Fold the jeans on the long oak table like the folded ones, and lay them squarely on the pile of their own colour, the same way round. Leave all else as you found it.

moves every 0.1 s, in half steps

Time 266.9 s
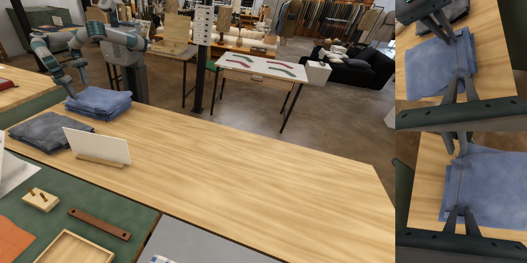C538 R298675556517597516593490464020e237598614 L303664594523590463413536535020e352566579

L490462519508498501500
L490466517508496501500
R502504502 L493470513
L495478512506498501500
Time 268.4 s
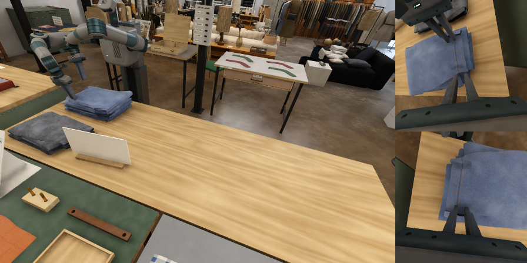C538 R298675555517597516593490464020e238598613 L301657597523592468413534535020e353564580

R495504489
R497502490
R497502492
R499498494
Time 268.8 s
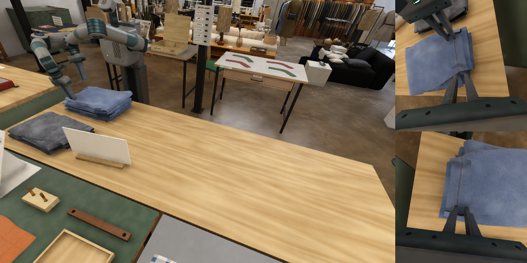C538 R297675554517597516593490464020e239598613 L301657597523592468413534535020e353564580

R498490496
R498480498
R498470498
R498460500
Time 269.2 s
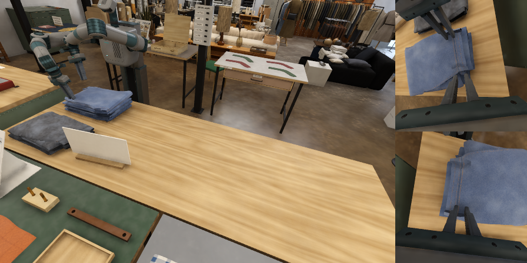C538 R296673553517597516593490464020e239597613 L301657597523592468413534535020e353564580

R496454502
R494450503
R491452505
R489452505
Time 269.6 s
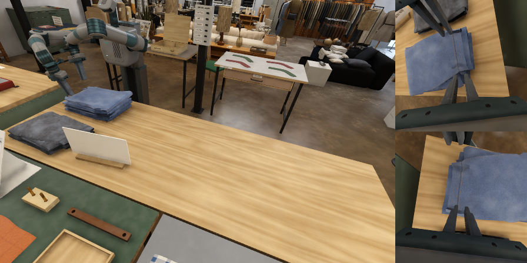C538 R295665553517597516593490464020e238593613 L301657597523592468413534535020e353563580

R487452505
R485454505
R485458505 L502498502
R487464505
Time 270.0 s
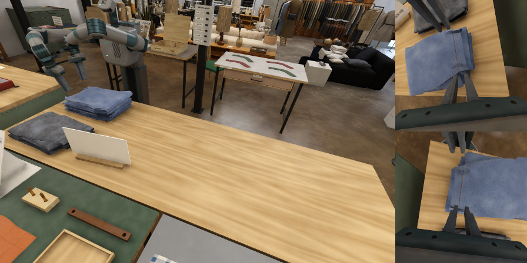C538 R293658553517597516593490464020e236589615 L301657597523592468413534535020e353563580

R491472505
hold
hold
hold
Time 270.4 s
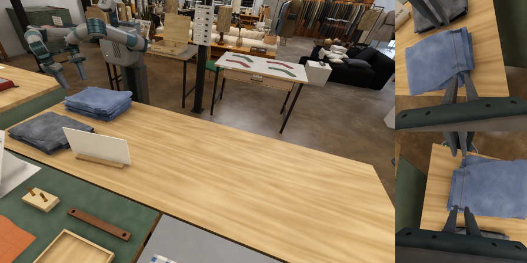C538 R291655554517597516593490464020e235587615 L301657597523592468413534535020e353563580

hold
R499488506498500500540 L506490503500500500540
R497480510498500498540 L514480505500500502540
R492466517496500496540 L523466508500500504540
R490456523494500495540 L529454509499500506540
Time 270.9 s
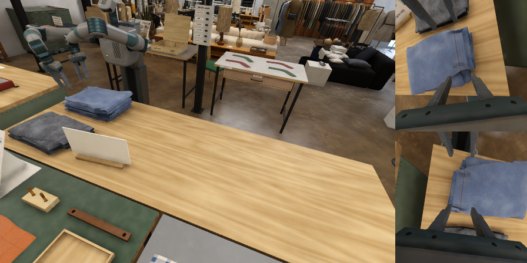C538 R291653554517597515593489464060e233586617 L302656597522592468413534535060e356562580

R485446527493500493540 L537446510499500506540e550460499
R485442531493500493529 L543440510499500508537
R483440534493500493500 L547440511499500508500
R482442536493502493500 L549440511501500508500
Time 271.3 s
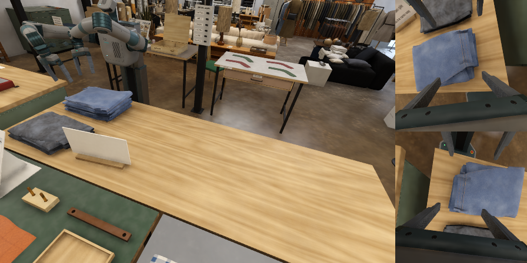C538 R288645559521597511592484464128e226581622 L308647599518593468411530535128e365554580

R480444540493502491500 L553442509501500508500
R480448544493502491500 L556444507503500508500
R477452548493500491500 L560448504503500508500
R477456550491500493500 L562452504503500510500
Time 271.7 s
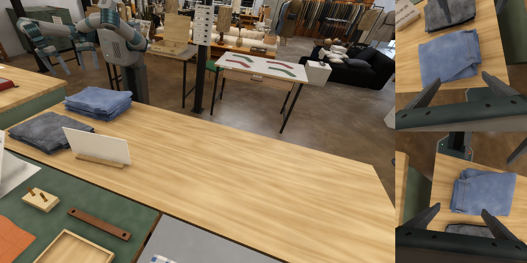C538 R284635566526596506591478464128e217578630 L317637600513594469410524536128e378549579

R477460552491502493500 L566458502503498510500e601484498
R474462556491502493500 L566460500503498510500e604488500
R474466560491502493500 L570462501505500511500e610494501
R474468560491502493500 L570462499505500511500e614502503
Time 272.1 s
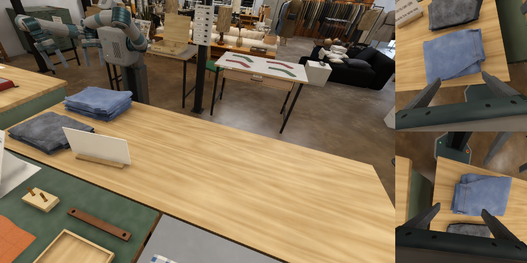C538 R280629575529596499590472465128e207576640 L328630600507595471408517536128e396546579

R474472558491502493500 L568466499505500511500e612506505
R477474554491502493500 L562472498505500511500
R482480544 L552476499505500509500
R487486535494500495500 L540482500503500506500
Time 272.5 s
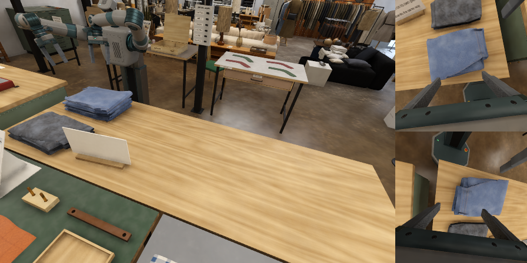C538 R276624583533594493588467466128e199576650 L339625599500596473407510536128e414547580

R492492521 L526490501
hold
hold
L502498502
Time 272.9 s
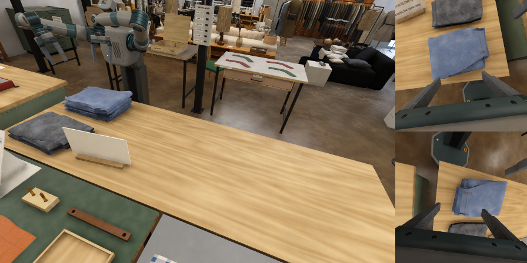C538 R275624586534594492588465466128e196576653 L342624599499597474407509537128e419548581

hold
hold
hold
hold
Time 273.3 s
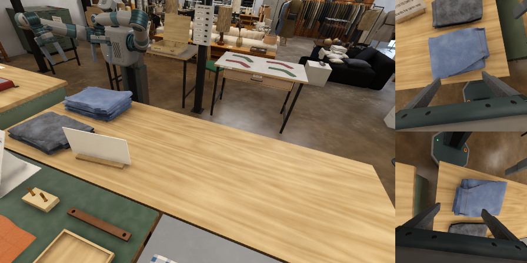C538 R275624586534594492588465466128e196576653 L342624599499597474407509536128e418548581

hold
hold
hold
hold
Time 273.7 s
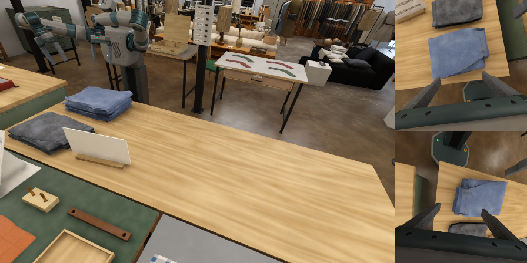C538 R275624586534594492588465466128e196576653 L342624599499597474407509536128e418548581

done
